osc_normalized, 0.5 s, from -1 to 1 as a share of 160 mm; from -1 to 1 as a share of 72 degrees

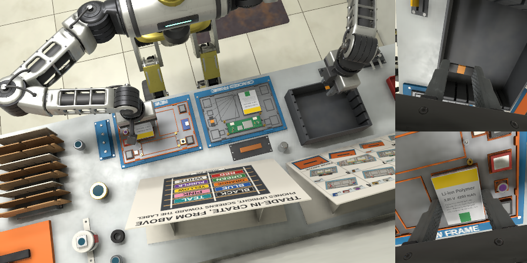R 311 -180 21, -1 0 -100, -1 -100 0, 57. L 362 395 99, 0 0 -100, 100 -1 0, 33. Base. Camera 668 -67 989, -29 5 -96, 25 97 -2

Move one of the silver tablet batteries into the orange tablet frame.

[0.000, 0.001, -0.017, 0.000, 0.000, 0.000, 0.03, 0.000, 0.000, 0.000, 0.000, 0.000, 0.000, 0.47, 0.000, 0.000, 0.000]
